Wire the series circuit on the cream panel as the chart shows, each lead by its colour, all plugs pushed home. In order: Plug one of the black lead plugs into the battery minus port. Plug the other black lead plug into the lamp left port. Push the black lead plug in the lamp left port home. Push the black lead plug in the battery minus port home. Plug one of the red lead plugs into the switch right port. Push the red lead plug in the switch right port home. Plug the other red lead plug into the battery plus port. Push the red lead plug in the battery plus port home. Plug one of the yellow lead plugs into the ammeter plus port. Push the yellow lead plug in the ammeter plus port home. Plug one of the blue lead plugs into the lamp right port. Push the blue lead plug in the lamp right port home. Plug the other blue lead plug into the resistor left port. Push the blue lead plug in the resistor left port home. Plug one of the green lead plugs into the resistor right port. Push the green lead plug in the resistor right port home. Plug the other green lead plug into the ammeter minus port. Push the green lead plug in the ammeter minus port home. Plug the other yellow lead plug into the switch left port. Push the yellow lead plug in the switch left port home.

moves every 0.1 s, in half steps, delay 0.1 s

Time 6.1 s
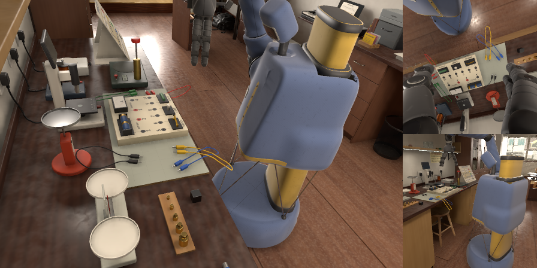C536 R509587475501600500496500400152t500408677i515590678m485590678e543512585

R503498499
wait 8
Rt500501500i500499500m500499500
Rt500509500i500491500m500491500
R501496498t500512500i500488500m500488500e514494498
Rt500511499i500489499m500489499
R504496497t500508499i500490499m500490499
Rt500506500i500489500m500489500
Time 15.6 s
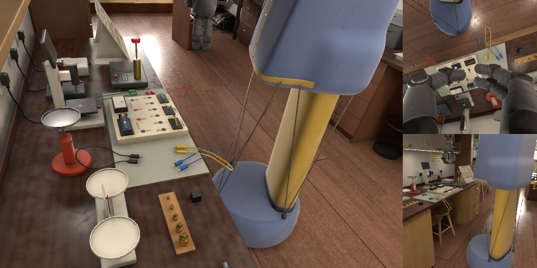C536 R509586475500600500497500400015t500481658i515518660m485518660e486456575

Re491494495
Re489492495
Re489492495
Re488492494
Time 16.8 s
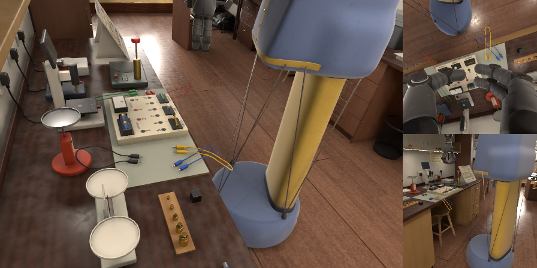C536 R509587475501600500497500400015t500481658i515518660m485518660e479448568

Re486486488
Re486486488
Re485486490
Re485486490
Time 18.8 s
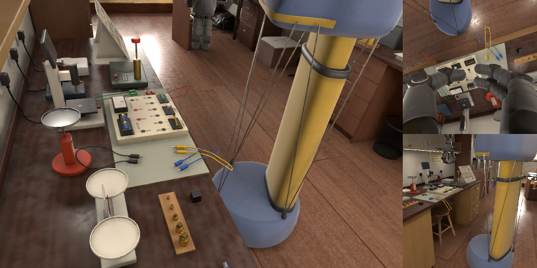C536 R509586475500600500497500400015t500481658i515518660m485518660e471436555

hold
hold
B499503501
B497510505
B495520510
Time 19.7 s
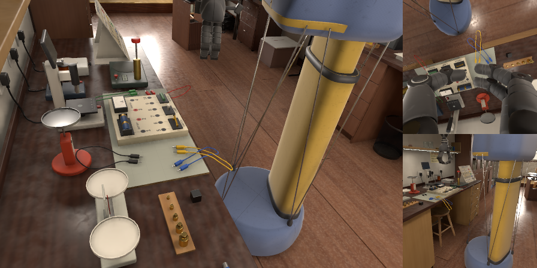C536 R518586452500600500503500400015t500481658i515518660m485518660e475436529

B483559530
B482562531
B482564531
B482563531
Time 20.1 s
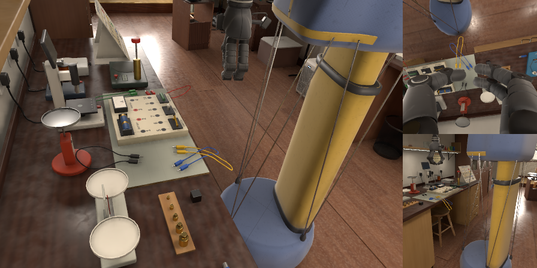C536 R533586419500600500512500401015t500481658i515518660m485518660e483436493

B483560530
B484556528
B486550524
B488543521
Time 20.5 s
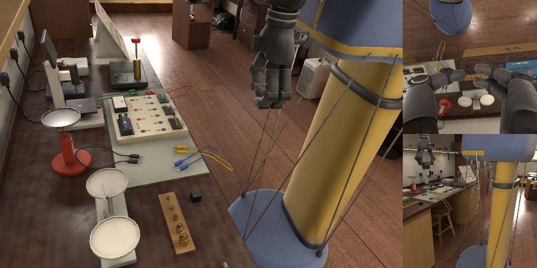C536 R549587389500600500519500402015t500481658i515518660m485518660e494436459

B491534517
B493524512
B496513506
hold
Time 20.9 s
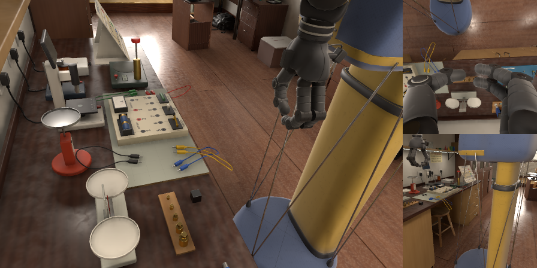C536 R558587376500600500523500403015t500481658i515518660m485518660e500436445

hold
hold
hold
hold
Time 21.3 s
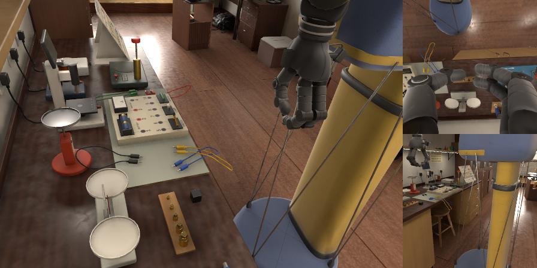C536 R557586377500600500523500403015t500481658i515518660m485518660e500436444

hold
hold
hold
hold
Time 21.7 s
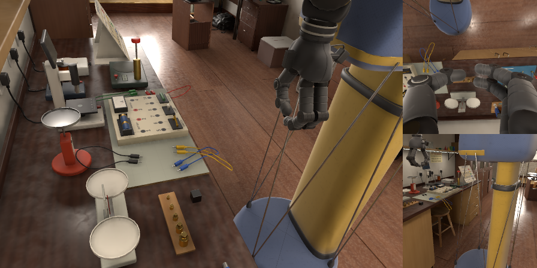C536 R558586376500600500523500403015t500481658i515518660m485518660e500436444

E493502
E471508
E438517
E404527
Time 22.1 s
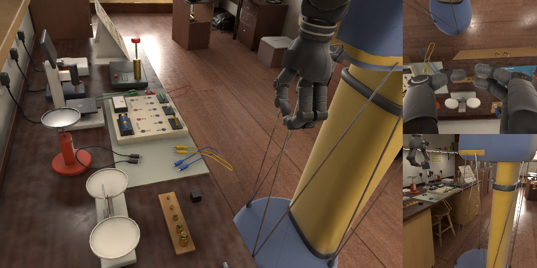C536 R557586376500600500523500403015t500481658i515518660m485518660e500436444

E376535
E361540
E359540
E372536
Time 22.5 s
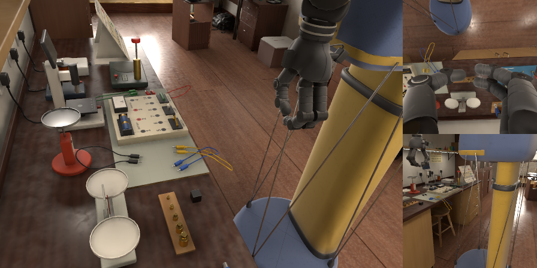C536 R557586376500600500523500403015t500481658i515518660m485518660e500436444

E398529
E434519
hold
hold
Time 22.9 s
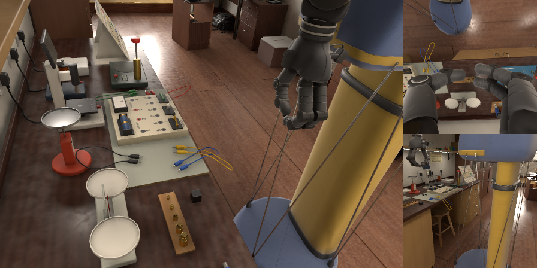C536 R557586376500600500523500403015t500481658i515518660m485518660e500436444

hold
hold
hold
hold
R481512514500488500500
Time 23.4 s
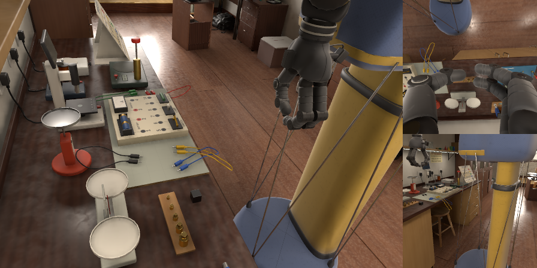C536 R557586376500600500523500403015t500481658i515518660m485518660e500436444

R454528529499474498500
R425546544499458496500
R407556555499444496500e455516562
R403560560496432495500e459514563
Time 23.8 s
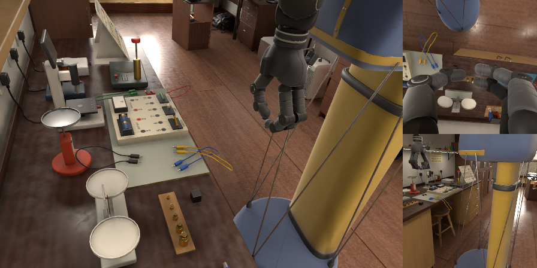C536 R543596384502600500550499413015t500481658i515518660m485518660e493439453

R406558557496428495500e465510560
R409556554496426495500e477500544
R412554551495424495500e483498536
R414552551493422496500e481504536
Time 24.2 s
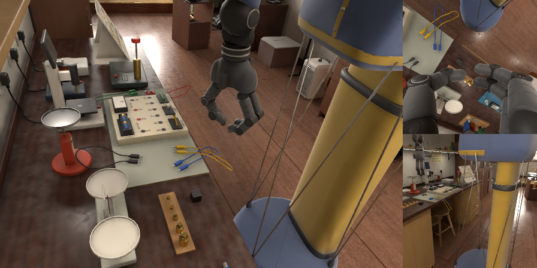C536 R523608396507600500587494451015t500481658i515518660m485518660e487439463

R414552551493422496500e479516535
R414552549493424496500e479520531
R414552551493422496500e484520523
R412554551491420496500e486524516
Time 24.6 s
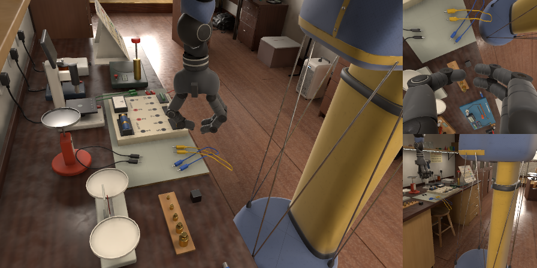C536 R505620407511599500599489506015t500481658i515518660m485518660e484443469

R414552549491424496500e478534527
R417552546489428497500e462556552
R418552548488430495500e454574573
R412554551489432497500e455578579
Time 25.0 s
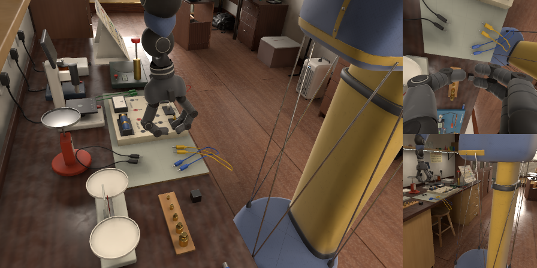C536 R487632418515599500582487556015t500481658i515518660m485518660e477452479

R411556552489434497500e462582573
R407558553489436499500e468584565
R412556549491444498500e474584557
R428544541494462500500e479578558
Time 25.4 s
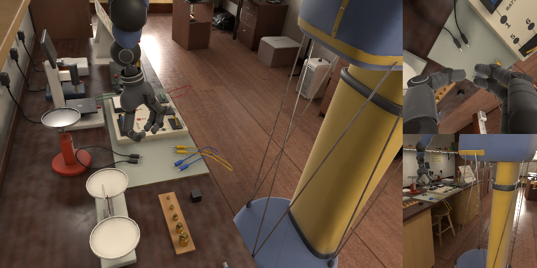C536 R467644429519598500548490587015t500481658i515518660m485518660e470469493

R452530528496480501500e485562550
R477512513e493534527
hold
R503496497
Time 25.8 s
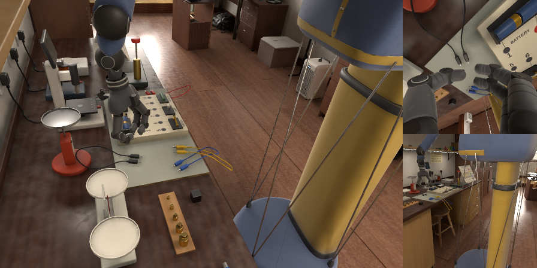C536 R461648433519598500540492591015t500481658i515518660m485518660e468476500

hold
hold
hold
R501498498
hold
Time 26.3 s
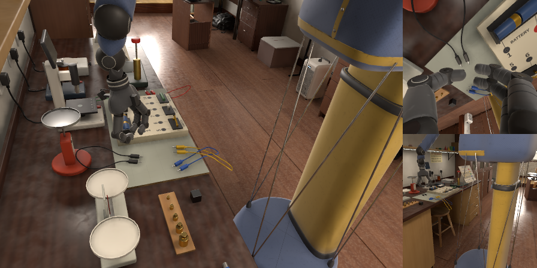C536 R461648433519598500540492591015t500481658i515518660m485518660e468476500

R501496498
hold
hold
R503510474500498485500e495550497
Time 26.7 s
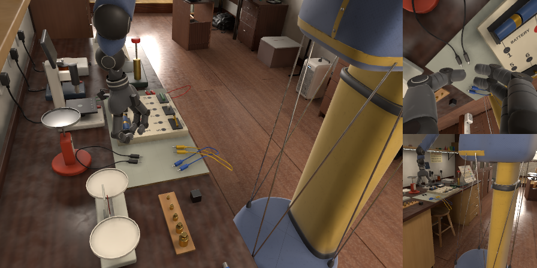C536 R461648433519598500540492591015t500481658i515518660m485518660e468476500

R503522451499498473500e496594487
R505528443500498471500e503608474
R504524447500498479500e509588466
R507514467499500490500
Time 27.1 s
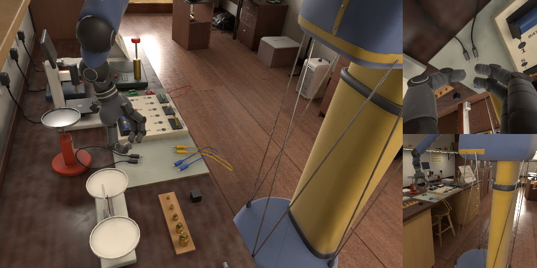C536 R462654423536593501537485592015t500481658i515518660m485518660e469494496

R505498486
hold
hold
hold
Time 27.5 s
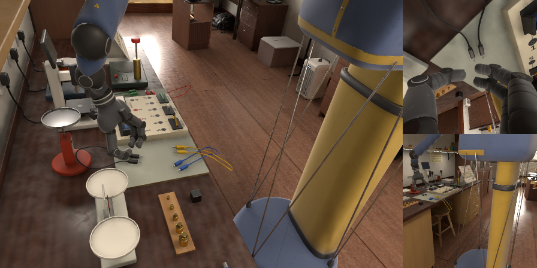C536 R462654421537593500537485592015t500481658i515518660m485518660e469495495

hold
R499518502e502532499
R495536505502502499500e505560503
R496550509502504499500e506576507
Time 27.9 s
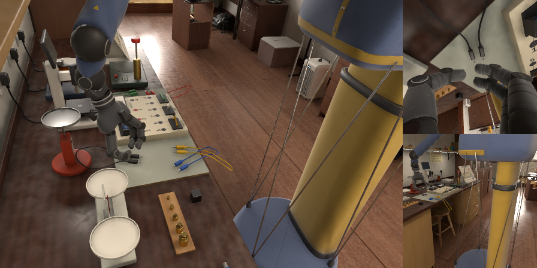C536 R461658422538593500538485591015t500481658i515518660m485518660e469501496

R498548507501504502500e507572509
R501540504e508560506
R501526498501502502500e507548496
R502512479e510538483
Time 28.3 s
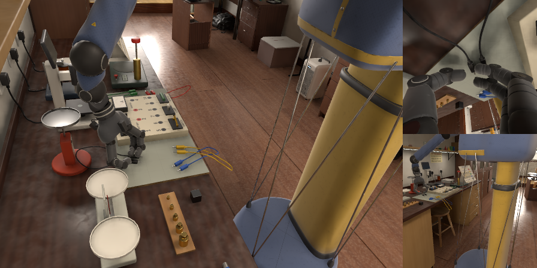C536 R461666423538593499539485591015t500481658i515518660m485518660e470512498

R503504464e510530468
R500496471
R504496491
R501494504
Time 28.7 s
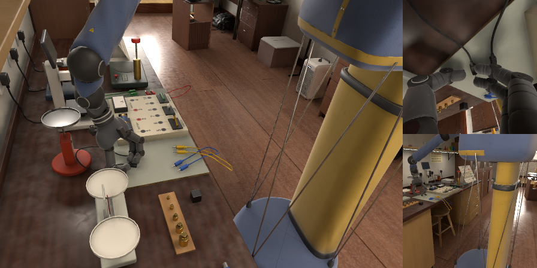C536 R461667418537593500540484590015t500481658i515519660m485518660e471515495

hold
hold
hold
hold
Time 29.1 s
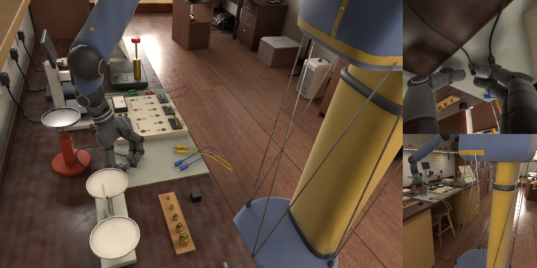C536 R461667419537593499540485590015t500481658i515519660m485518660e471515496

hold
R503506503504518501500
R504514507507534502500t500504501i500496501m500496501
R504512507505526503500
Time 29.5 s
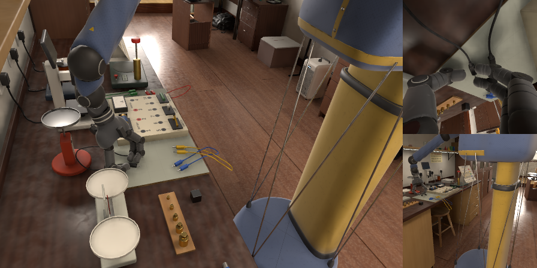C536 R461668420537593498550482585014t500481658i515518660m485518660e471517499

R502502501501510502500t500504500i500495500m500495500
R501500498t500504500i500494500m500496501
Rt500499500i500495500m500495501
Ri500495500
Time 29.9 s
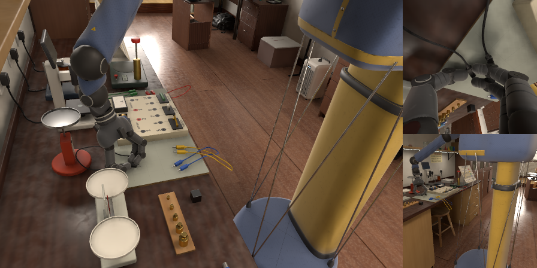C536 R461668420536593496554482582005t500485659i515513661m485512659e471518501

Ri500500499m500496500
Rt500501500i500498499m500501501
Rt500507496i500494496m500498499
Rt500513493i500489494m500493496
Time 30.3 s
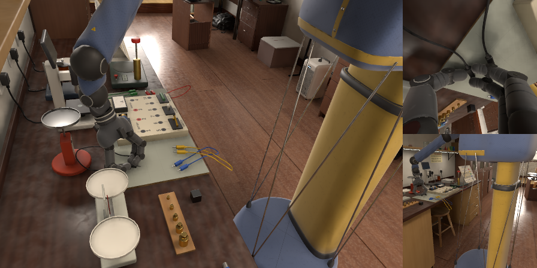C536 R461669420536593496554482582003t500485659i515512661m485509659e471518501

Rt500516490i500485491m500489494
R502492499i500484491
R504482499t500516490i500482490
R502472499i500480489m500496499
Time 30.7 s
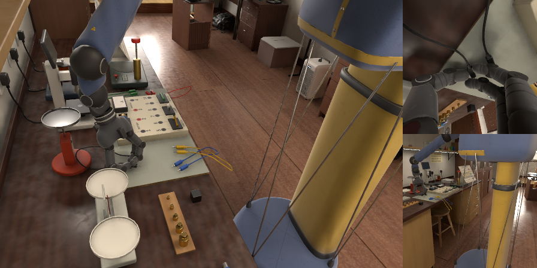C536 R461667420536593496554482582000t500487658i515514662m485501654e471517501

R502462499499500498500
R502456499500500492500t500515490i500479488
R501454498500500485500
R501470498
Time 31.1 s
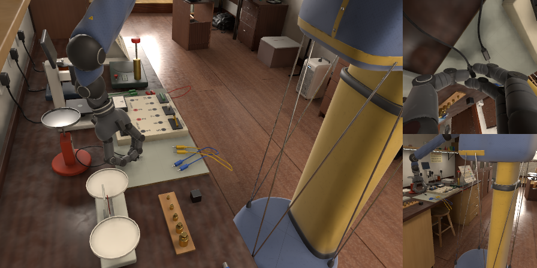C536 R461659420540591496553480582000t500487659i515514662m485500655e470513502

R501486498
hold
hold
Ri500478487m500496497
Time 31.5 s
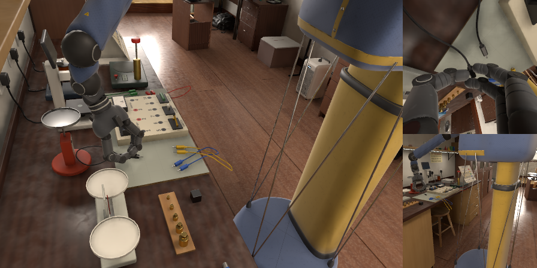C536 R461658420542591496553479582000t500487659i515514662m485500655e470512502

hold
R502508499
R502528499
R502542499501500504500
R502546499501500510500
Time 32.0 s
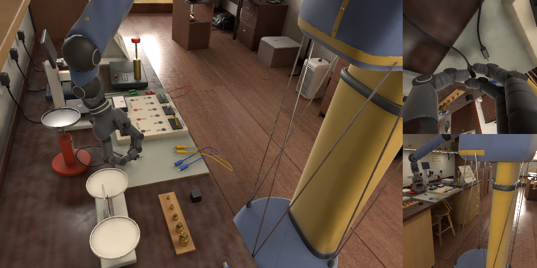C536 R461663420541591496553479582000t500487659i515514662m485500655e471516500

R502534499499500513500t500508496i500488494m500498499
R502514501500500508500t500501500i500499500m500499500
R502492499500500500500t500498500i500501500m500502500
R501476498499500490500t500497499i500503500m500503500
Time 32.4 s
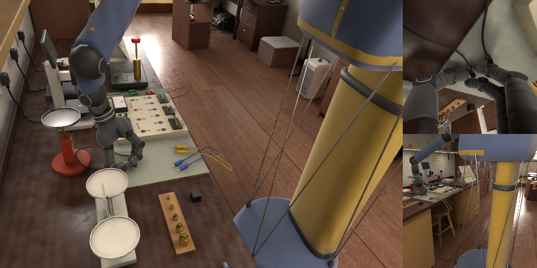C536 R461667420537593497554481582000t500487659i515514662m485501656e471518501

R501474498501500487500t500496499i500505500m500504500
Rt500494500i500506499m500513502
Rt500496500i500503498m500513503
Ri500500498m500511503
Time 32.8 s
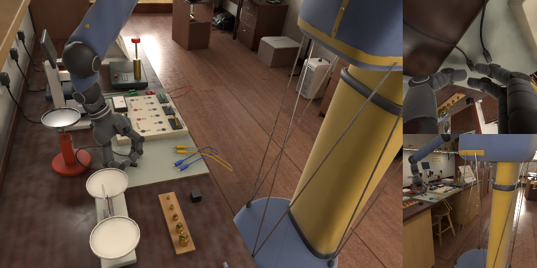C536 R461664420542591497553478582012t500481659i515519661m485511657e471517499

Rm500506503
hold
R502498499m500502501
R503506503498504501500
R504516505498508501500
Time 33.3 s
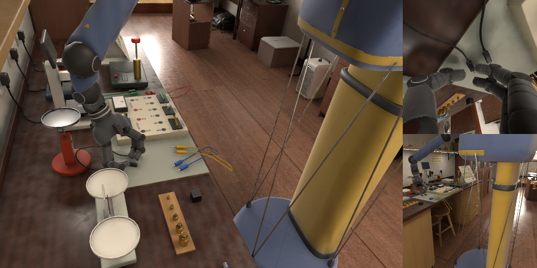C536 R461664420542591497553478582015t500480658i515519660m485517660e471518500

R504522505
R504518501500504500500t500504500i500496500m500496500
R504510499t500505500i500495500m500495500
Rt500505500i500495500m500495500
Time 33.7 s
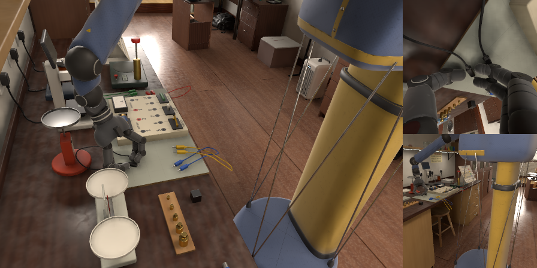C536 R461669421542590494556479580011t500482658i515516660m485516660e472521501

Rt500504500i500495500m500495500
Rt500498500i500495500
Ri500500501m500496501
Rm500496501
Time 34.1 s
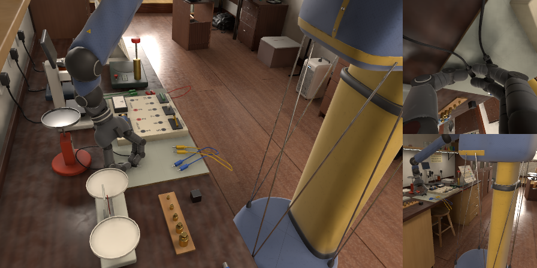C536 R461669421542590494556479580005t500484659i515512660m485511659e472521501

Rt500501500i500499500m500501501
Rt500507497i500495498m500498499
Rt500513493i500490495m500494496
R502500499t500516490i500486492m500490494
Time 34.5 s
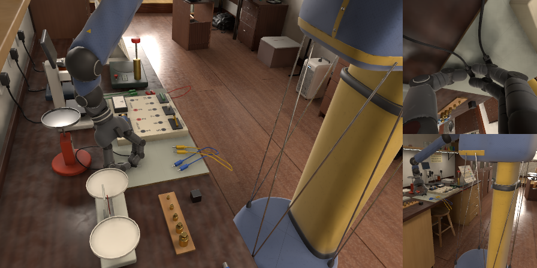C536 R461669421542591494556479580003t500485658i515512660m485508659e472521501

R502494499
R504484501t500515491i500483491m500494497
R504472501t500513492m500497500
R504462499t500510494i500485492m500500501
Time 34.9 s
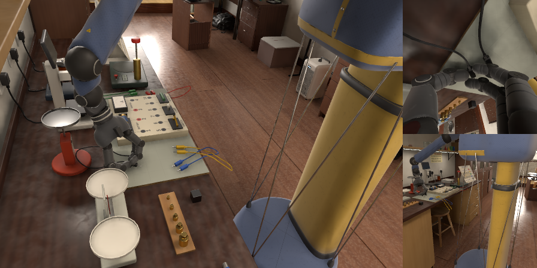C536 R461667421542591494556479580000t500487658i515514661m485501655e471519503

R502456499t500506497i500487494m500503502
R502456499i500488494
R502470499
R504488499
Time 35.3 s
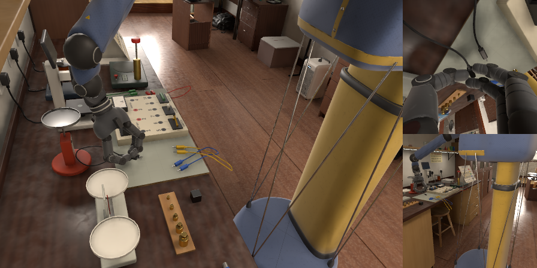C536 R461659421542591494556479580000t500486659i515513661m485503656e470514506

hold
hold
R502470508500498500500
R502440522
